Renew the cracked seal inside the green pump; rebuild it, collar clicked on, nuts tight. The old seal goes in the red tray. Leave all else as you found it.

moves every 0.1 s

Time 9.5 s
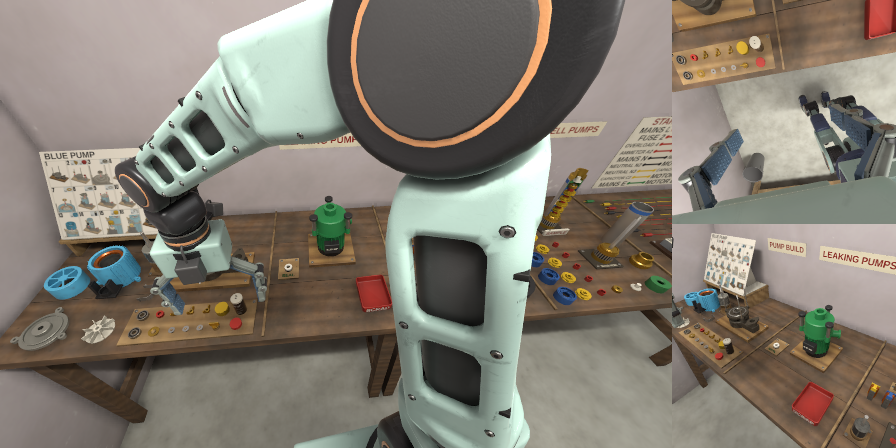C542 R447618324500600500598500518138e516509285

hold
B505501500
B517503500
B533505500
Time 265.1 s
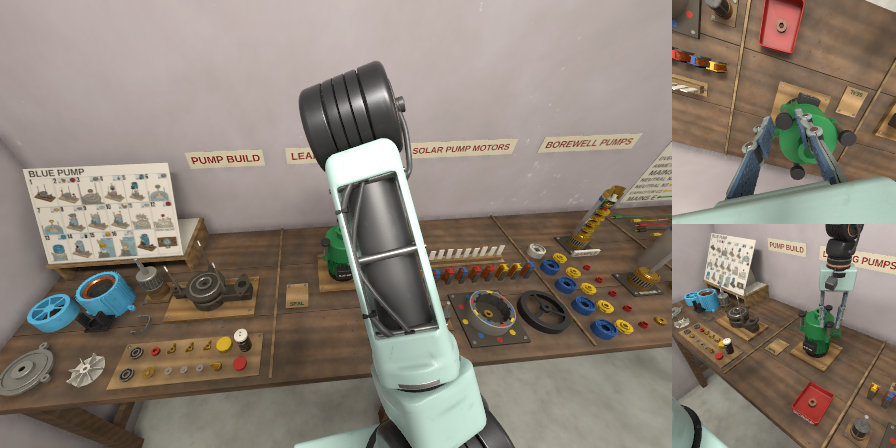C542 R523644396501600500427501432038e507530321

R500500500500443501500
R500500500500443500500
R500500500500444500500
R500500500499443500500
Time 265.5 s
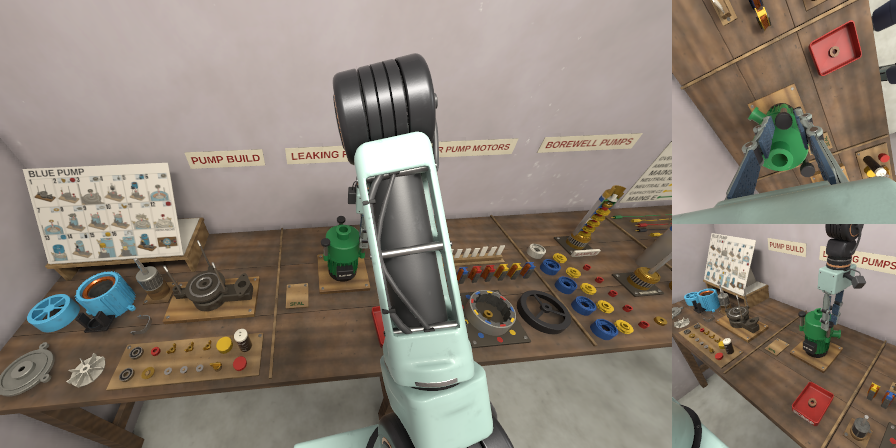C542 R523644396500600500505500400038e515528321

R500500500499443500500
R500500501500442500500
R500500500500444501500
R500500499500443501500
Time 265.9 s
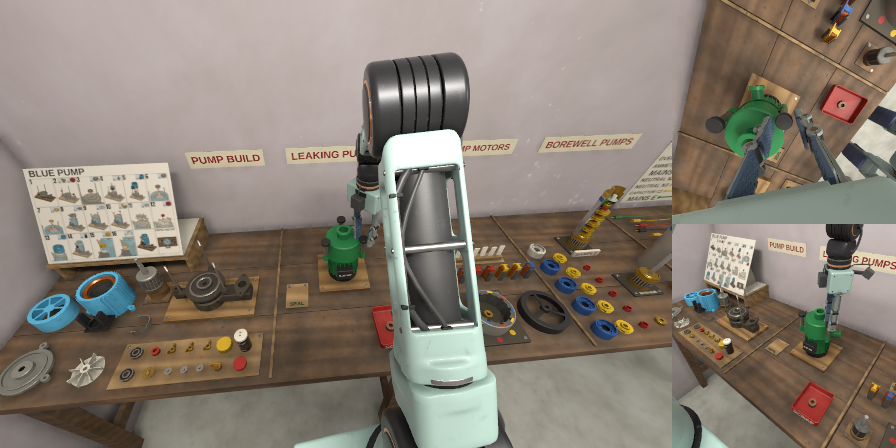C542 R523644396500600500572500431038e522527321

R500500500500443500500
R500500500500443500500
R500500500499444500500
R500500500499443500500
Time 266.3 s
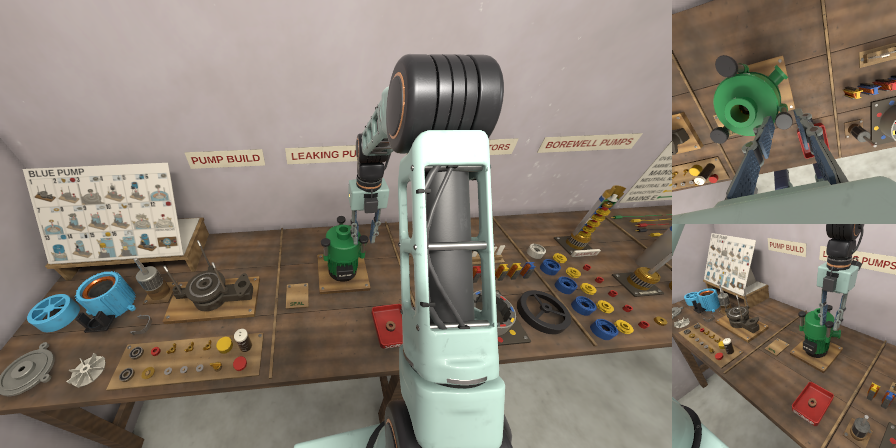C542 R523644396500600500598500521038e528527322

R500500500500443500500
R500500500500443501500
R500500500500443501500
R500500501500444500500
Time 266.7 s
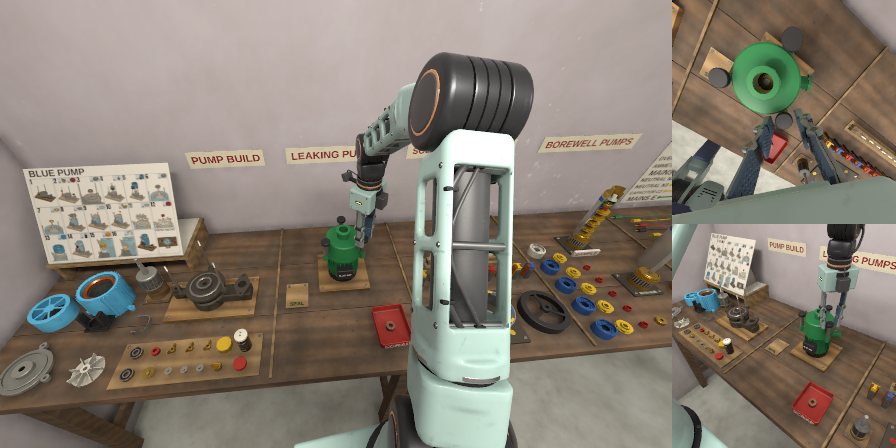C542 R523644396500600500548500588038e535528322

R500500500500443500500
R500500500500444500500e519504502
R500500500500443500500
R500500500500444500500
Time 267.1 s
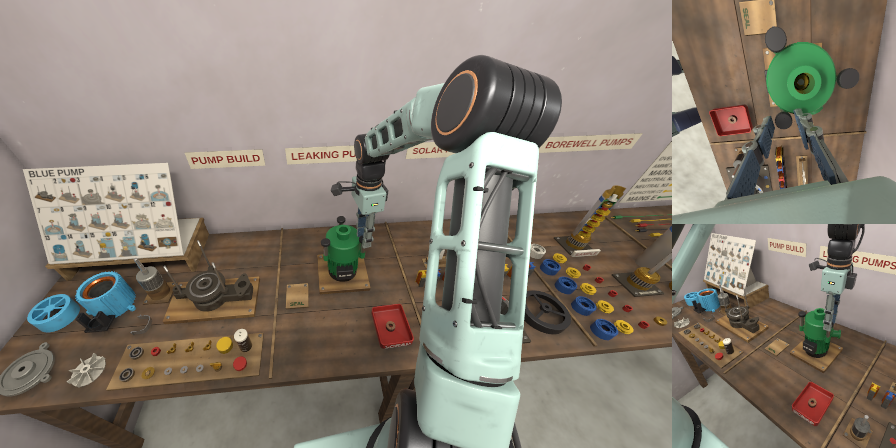C542 R523644396500600500474500597038e543529323

R500500500500443500500
R500500500499443500500
R500500500499444500500
R500501500500443501500
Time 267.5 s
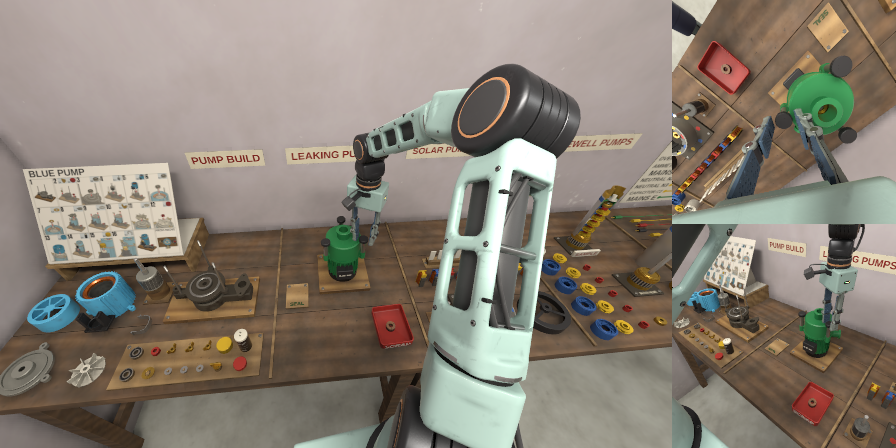C542 R523644396500600500405500533038e550532324

R500500500500447501483
R500500499500467500500
R500500500
hold
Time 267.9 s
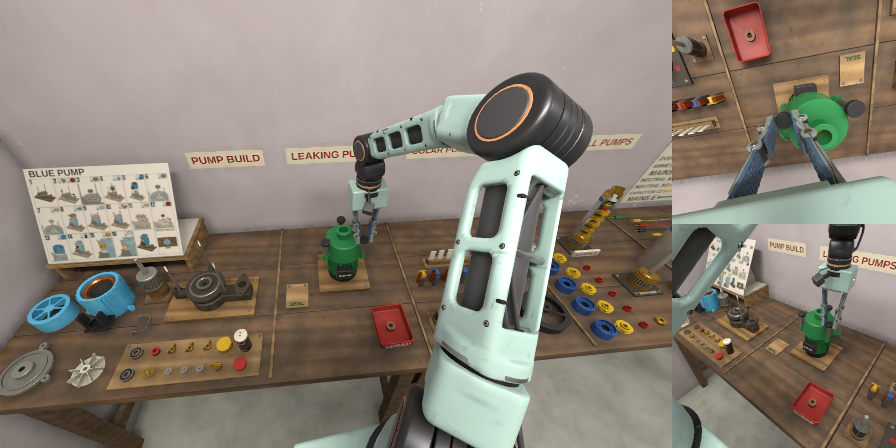C542 R524644396500600500402500482026e555534324

hold
R500500500500500500494
hold
hold
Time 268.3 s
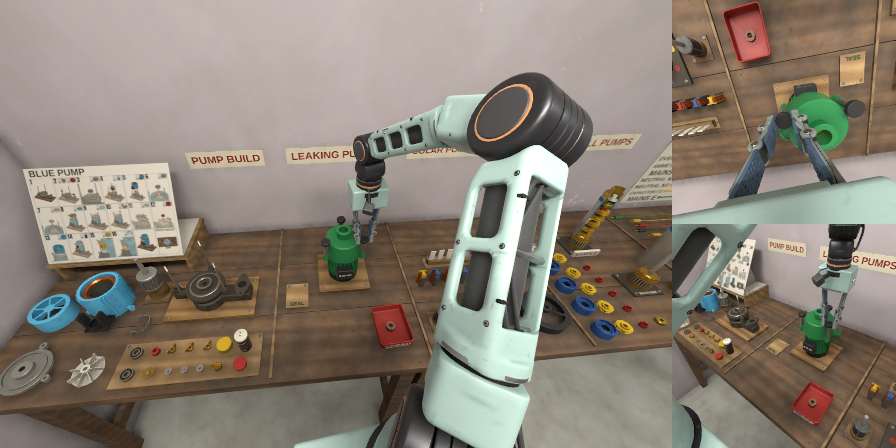C542 R524644396500600500402500482025e555534324

R500500500500524500500
R500500500500548500500
R500500500500557500500
R500500500500557500500
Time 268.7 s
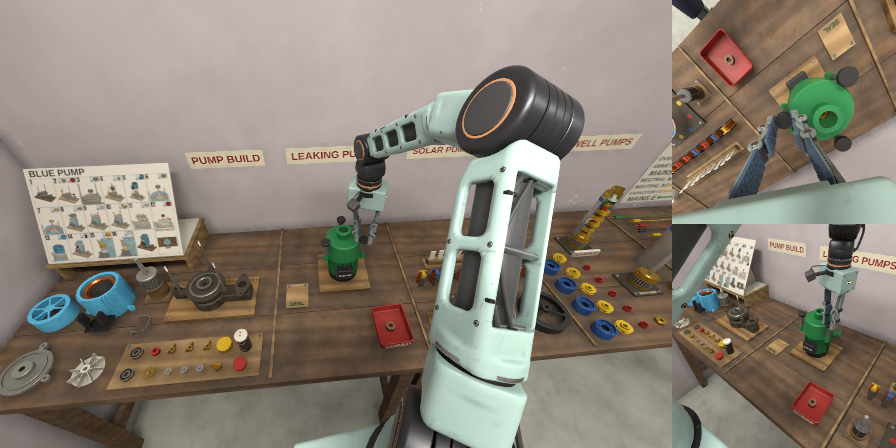C542 R524644396500600500408500539025e550532324

R500500500500557500500
R500500500500557500500
R500500500500557499500
R500500500500557499500
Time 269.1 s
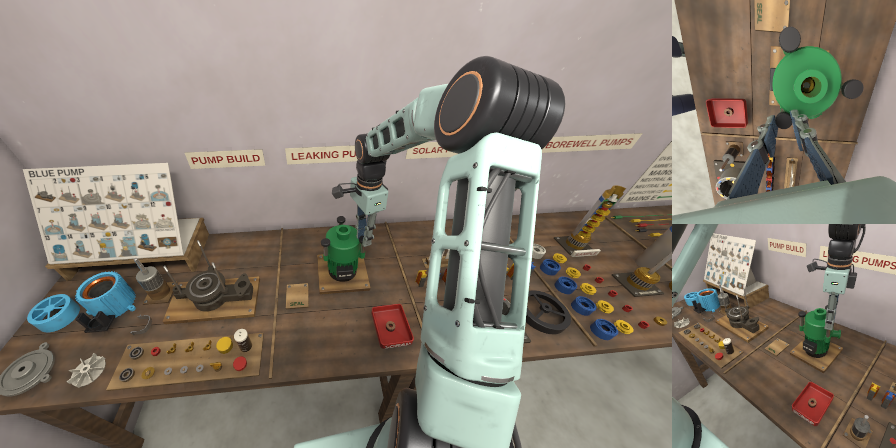C542 R523644396500600500470500595025e542529323

R500500500500557499500
R500500500500557499500
R500500500500556499500
R500500500500557499500
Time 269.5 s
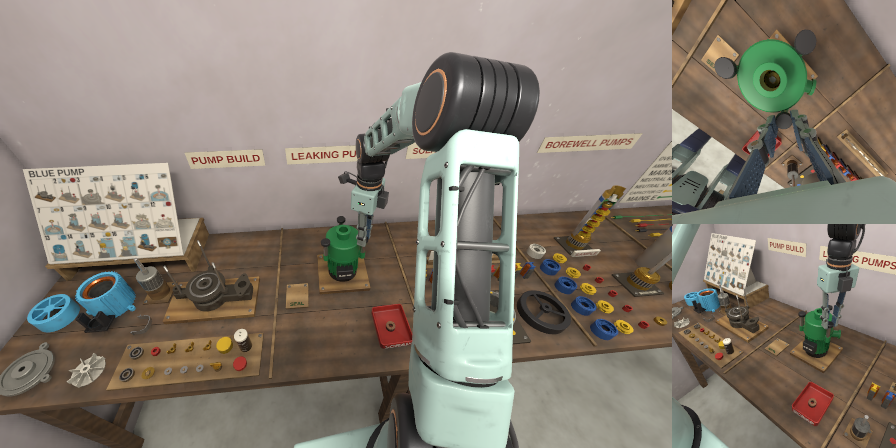C542 R523644396500600500553500585025e535528322

R500500500500557499500
R500500500500558499500
R500500500500558499500
R500500500500556499500
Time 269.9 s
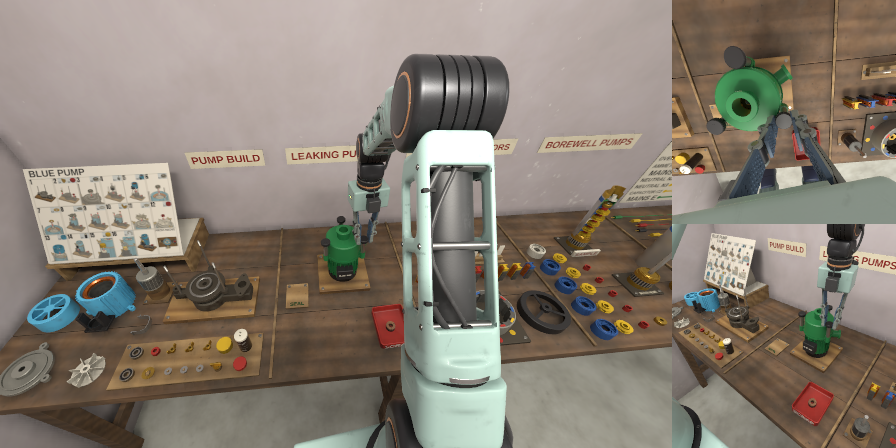C542 R523644396500600500597500525025e528527322

R500500500500556499500
R500500500500557499500
R500500500500557499500
R500500500500558499500
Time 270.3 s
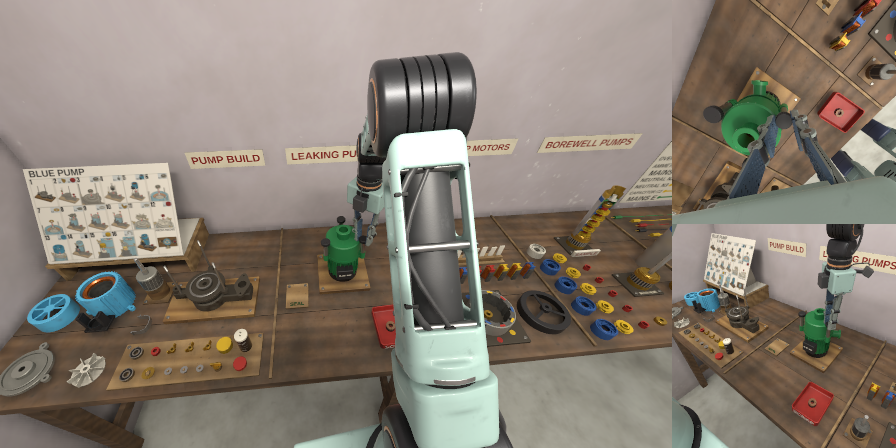C542 R523644396500600500575501434025e521527321

R500500500500557499500
R500500500500556499500
R500500500500557500500
R500500500500558500500
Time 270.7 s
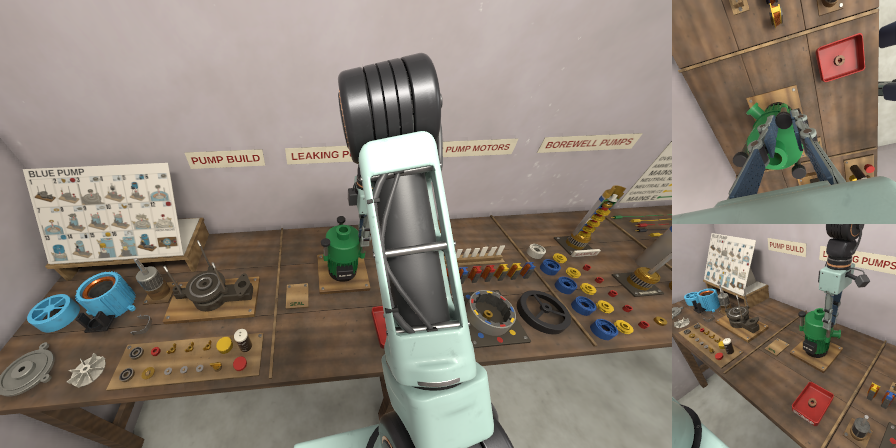C542 R523644396500600500498500400025e514528321

R500500500500556499500e487504501
R500500500500556499500
R500500500500557500500
R500500500500557500500
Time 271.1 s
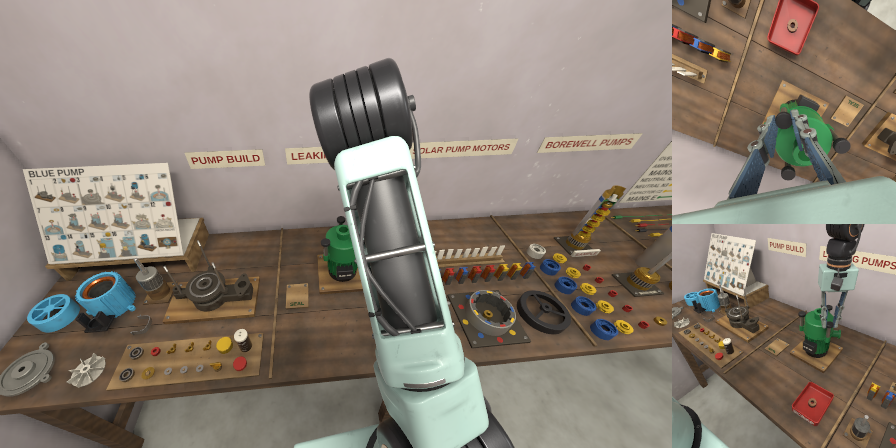C542 R523644396500600500423500436025e508530321

R500500500500557500500
R500500500500553500500
R500500500500533500500
R500500500500511500513
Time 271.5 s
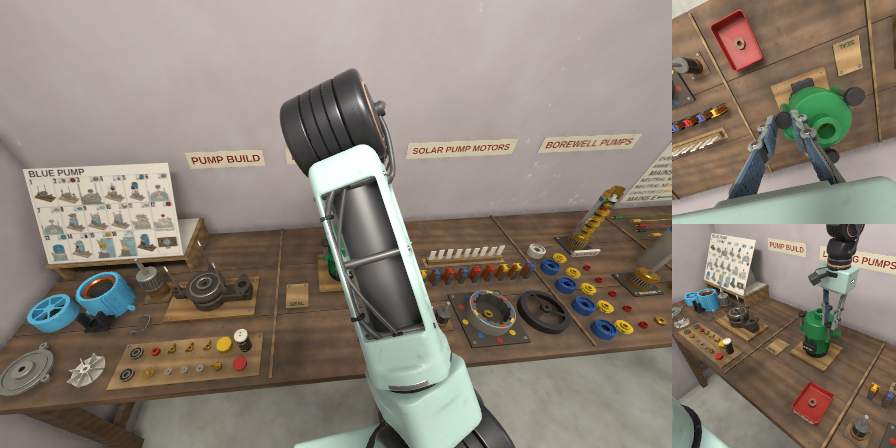C542 R523644396500600500400500502025e502533321

hold
hold
hold
R500500500500496500500
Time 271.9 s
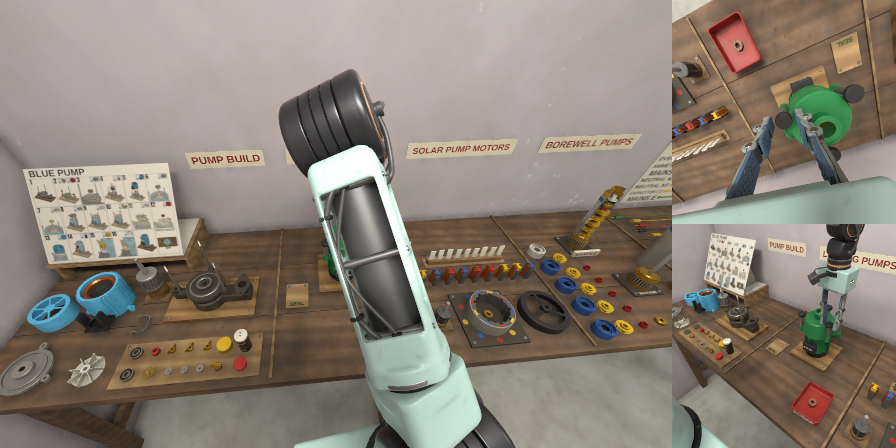C542 R523644396500600500400500503038e501533321

R500500500500476500500
R500500500500455500500
R501500500500445500500
R501500500500444500500
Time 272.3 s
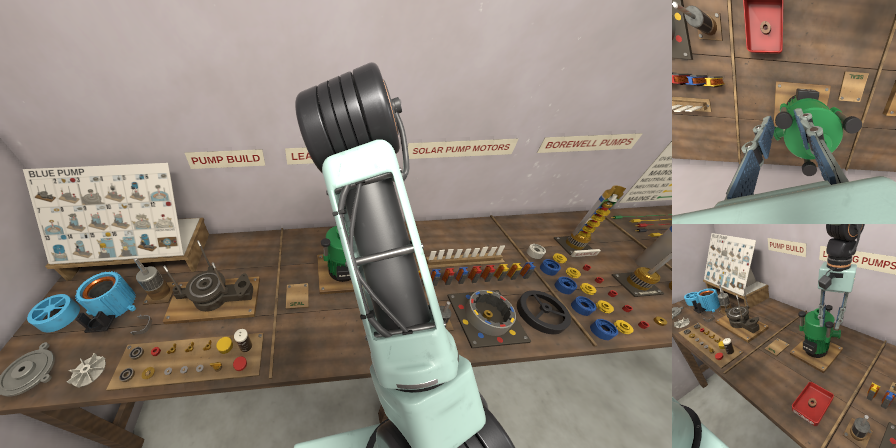C542 R523644396500600500414500449038e506531321

R500500500500443500500
R500500500500443500500
R500500500499444500500
R500499500499444500500
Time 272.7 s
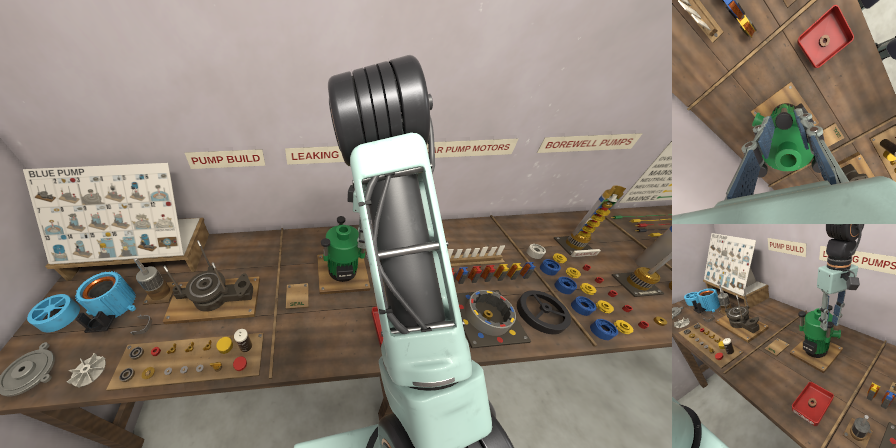C542 R523644396500600500483500401038e513529321

R500499500500443500500
R500500499500443501500
R500501500500443501500
R500500501500444500500
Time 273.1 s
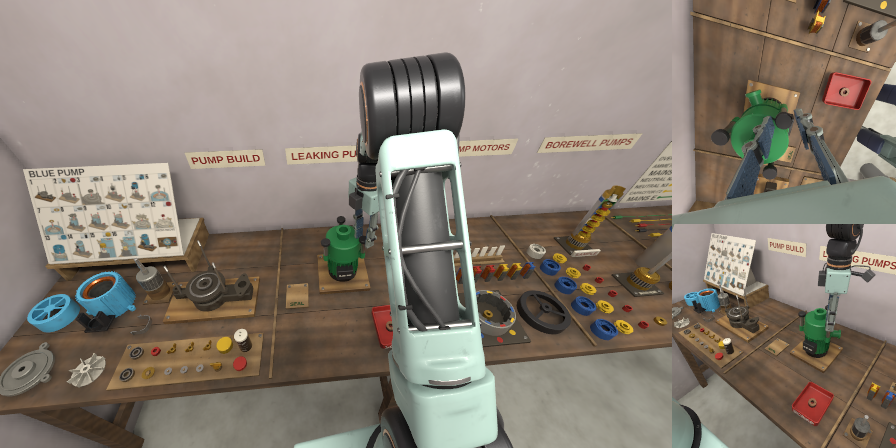C542 R523644396500600500564500423038e521527321

R500500500500443500500
R500500500499443500500
R500500500499443500500
R500500500500443501500
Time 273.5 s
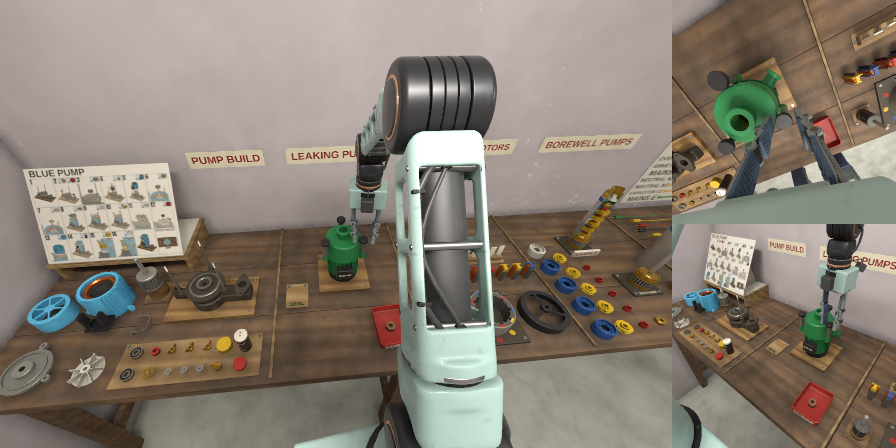C542 R523644396500600500600500500038e527527322

R500500499500444501500
R500500499500444500500
R500500500500444500500
R500500500500443500500
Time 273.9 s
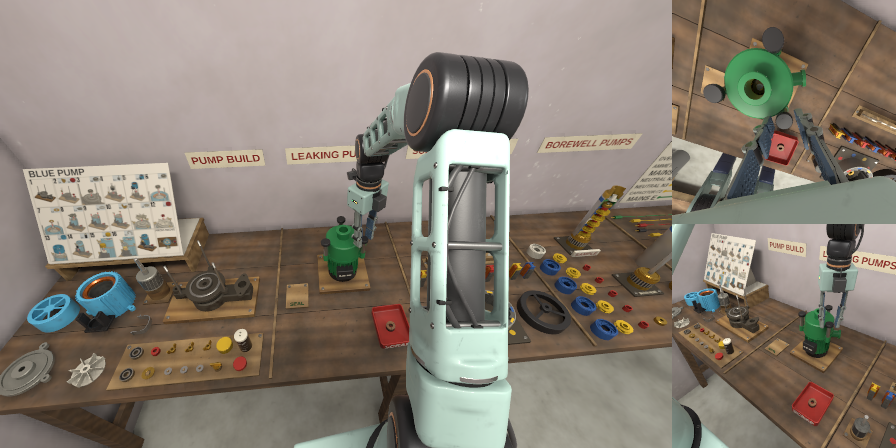C542 R523644396500600500566500576038e534527322

R500500500500443500500
R500500500499443500500
R500500501499443500500
R500500501500443500500
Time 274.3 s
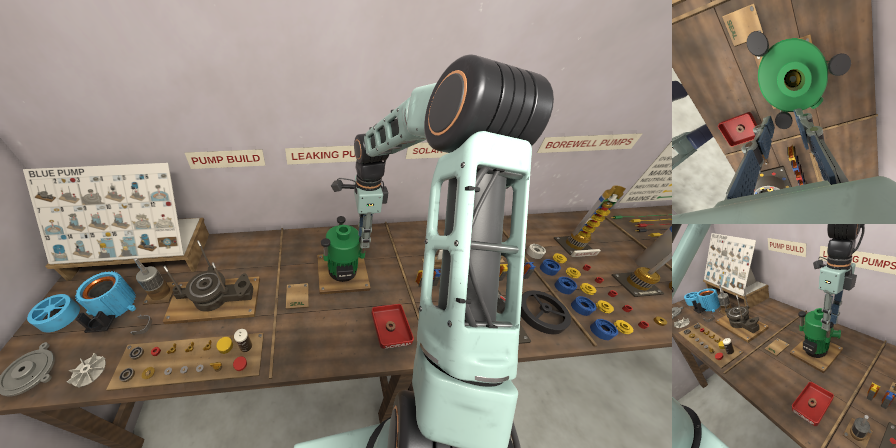C542 R523644396500600500495500600038e541529323

R500500500500443501500
R500500499500443501500
R500500500500444500500
R500500500500444500500
